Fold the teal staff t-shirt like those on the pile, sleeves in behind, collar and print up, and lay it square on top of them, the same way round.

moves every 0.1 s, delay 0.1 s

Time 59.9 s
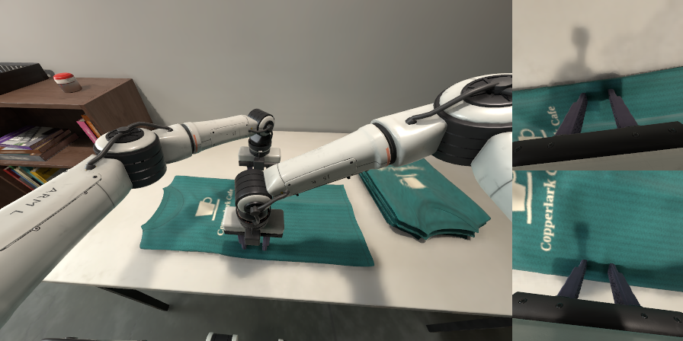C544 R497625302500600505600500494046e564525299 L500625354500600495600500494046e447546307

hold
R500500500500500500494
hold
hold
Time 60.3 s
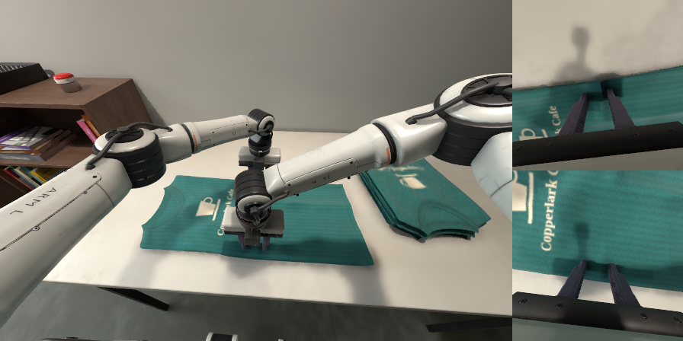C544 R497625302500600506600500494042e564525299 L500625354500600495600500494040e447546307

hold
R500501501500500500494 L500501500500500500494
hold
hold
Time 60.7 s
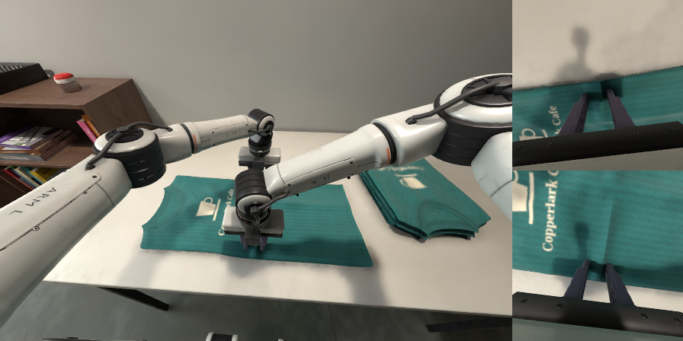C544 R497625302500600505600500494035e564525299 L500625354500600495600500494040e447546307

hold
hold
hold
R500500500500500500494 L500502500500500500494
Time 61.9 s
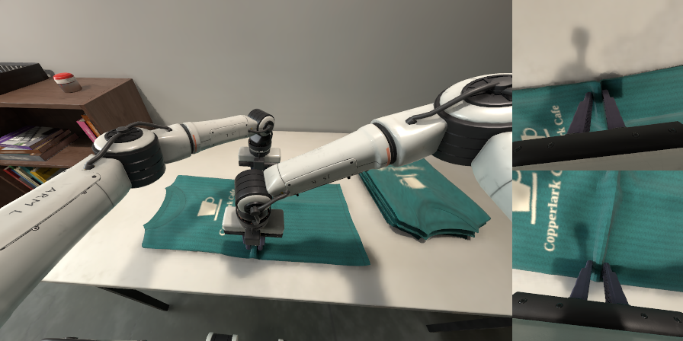C544 R497625302500600506600500494018e564525299 L501625354500600495600500494017e446546307

hold
R501501500499500500493 L500501500499500500493
hold
hold
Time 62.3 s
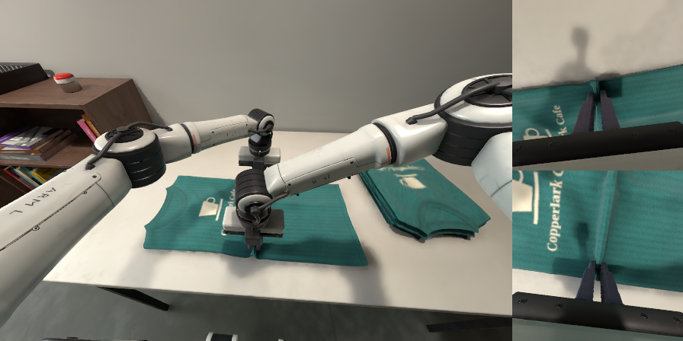C544 R497625302500600505600500494012e565525299 L501625354500600495600500493013e447546307

hold
R500501501500500500496 L500502500500500500495
hold
hold
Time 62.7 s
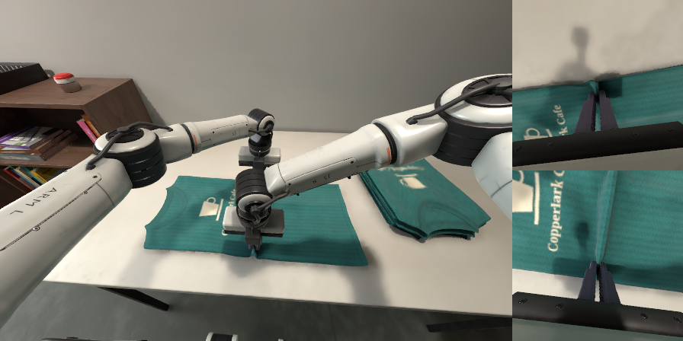C544 R497625302500600505600500494008e565525299 L501625354500600495600500493009e447546307

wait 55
R500499500 L500499501
R500492500e499490500 L500493501e500490500
R500483501e499481500 L500484500e499482500
R500477500e500477500 L501476500e499477500
R500476500e501478500 L500476500e499478500
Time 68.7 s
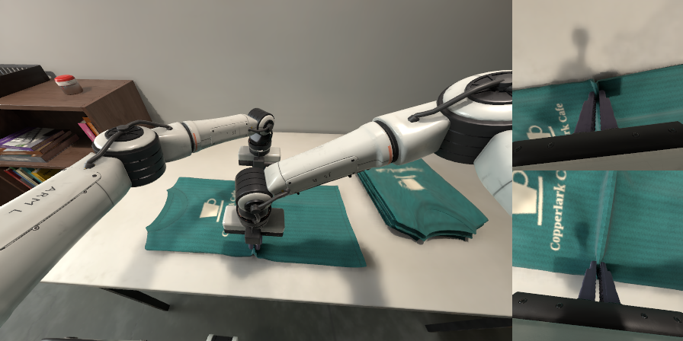C544 R497624302500600505600500494007e565524298 L500624354500600495600500493009e447545307

R500477500e500478500 L500477500e499478500
R500479500e499479500 L500479500e499478500
R500484500e499483500 L500483500e500482500
R500492500e498489501 Le501489499
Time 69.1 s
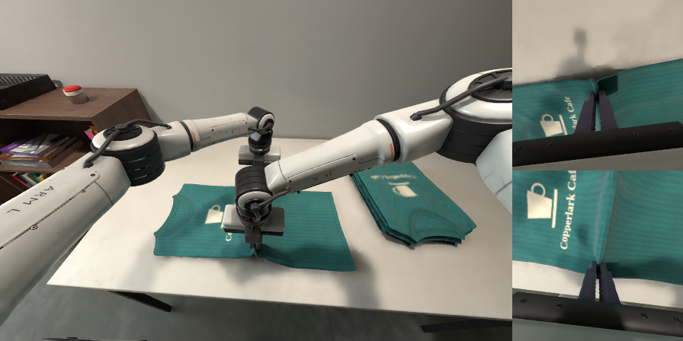C544 R497623302500600505600500494007e565523298 L500623354500600494600500493009e446545307

Re499497501
L501500500
R500500500
hold
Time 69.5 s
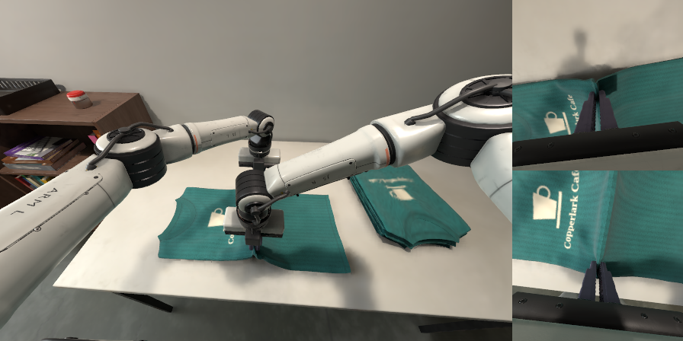C544 R497625302500600505600500494007e565525299 L501626354500600494600500493009e447546307

hold
hold
hold
R500494500 L499494500
R500488500 L499489500
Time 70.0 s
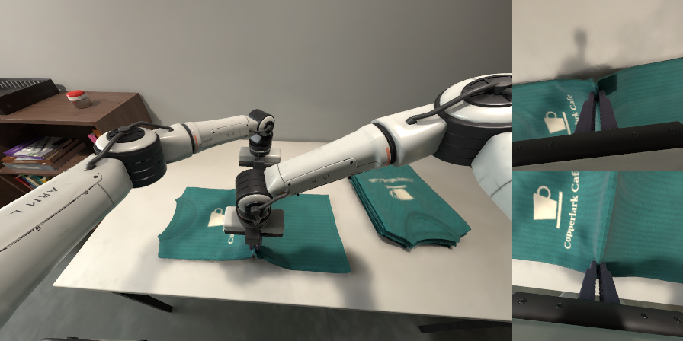C544 R497625302500600505600500494007e565525299 L501625354500600494600500493009e447546307

R500485500 L500485500
R500484499 L501484500
R500483499 L500483500
R500482500 L500482500
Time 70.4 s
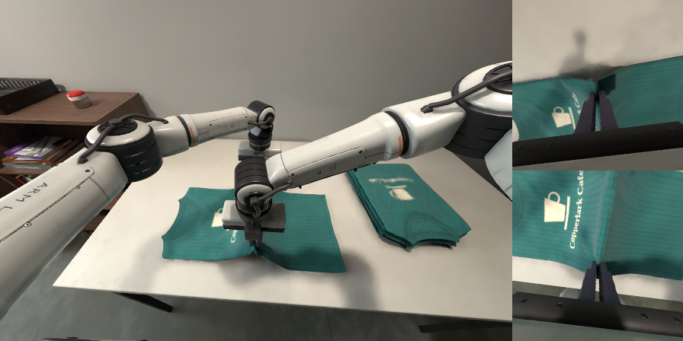C544 R497618302500600505600500494007e566521298 L501618354500600494600500493009e446543307

R500481500500501500500 L500480500
R500479500 L500479500
R500478499 L500477500
R500477499 L500477499
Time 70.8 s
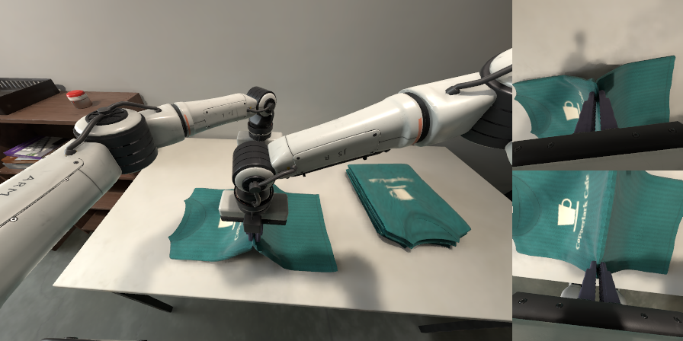C544 R497609302500600505600500493007e568517297 L501609354500600495600500493009e445538308

R500476499 L500476500
R500475500 L500476500500499500500
R500475500500500499500 L500475500
R500474500 L499474499
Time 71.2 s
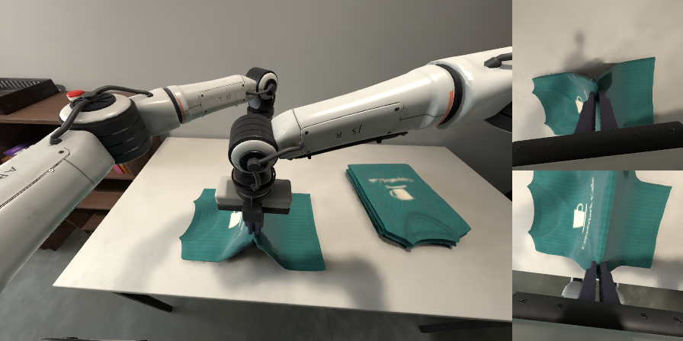C544 R497599302500600505600500493007e569512295 L501599354500600495600500494009e445533308

R500474499 L500473500
R500474499 L500474499
R500474499 L501474499
R500474500 L500473500
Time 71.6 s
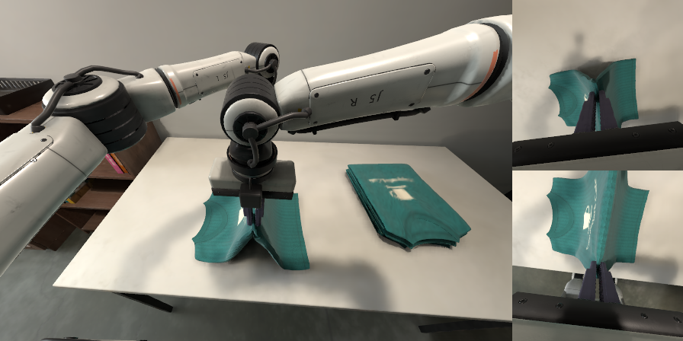C544 R497587301501600505600500493007e570506293 L500587354500600495600500494009e445527307

R500474499 L500474499
R499474499 L500474499
R500474499 L500475499
R500475498e501486492 L500475498
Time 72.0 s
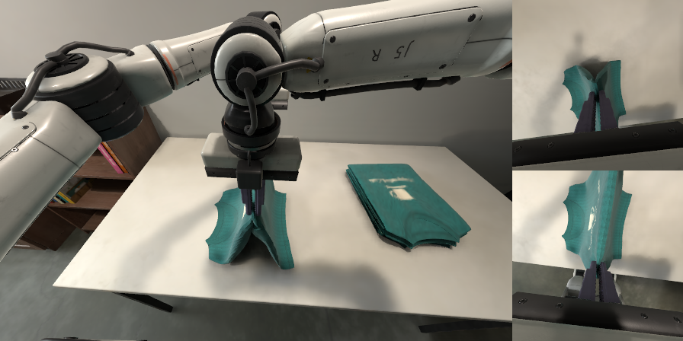C544 R497575301501600505600500493007e571502290 L501575354500600495600500494009e447521306

R500476497 L500476498
R500477497 L499476497
R500478497 L500478497
R499479497 L500479497
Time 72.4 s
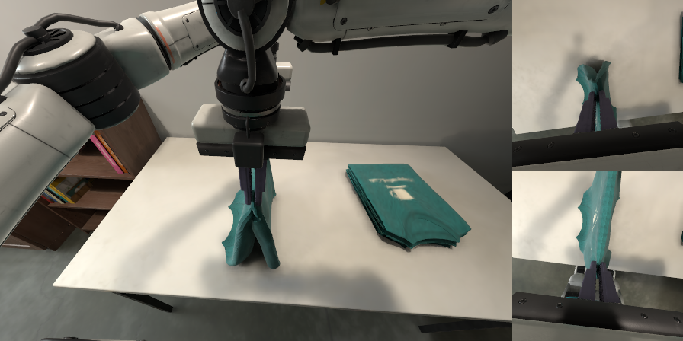C544 R497565300501600505600500493007e571496287 L500565352500600495600500494009e449516305

R499480497 L500480497
R500481497 L499481497
R500482497 L500482497
R500484498 L500484497
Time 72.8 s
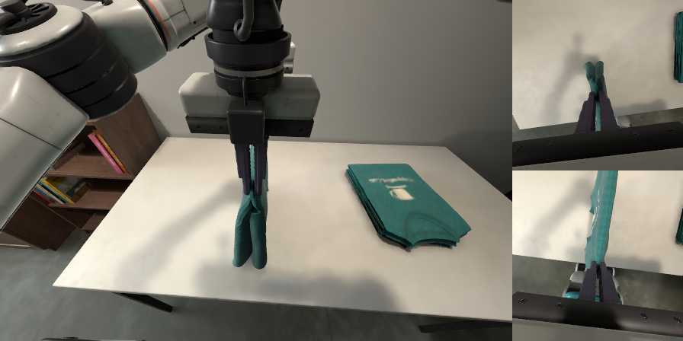C544 R497556298501600505600500493007e571493285 L500556351500600495600500494009e451512303

R500486498 L500485498
R500487498 L500487498
R500492498 L500493498
hold
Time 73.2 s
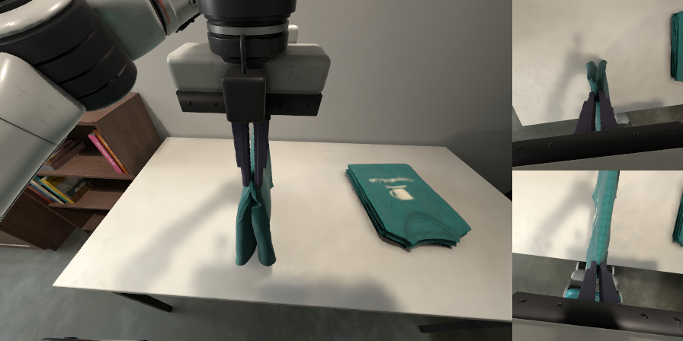C544 R497550297501600505600500493007e571490284 L500550350500600495600500494009e453508301

hold
hold
hold
hold
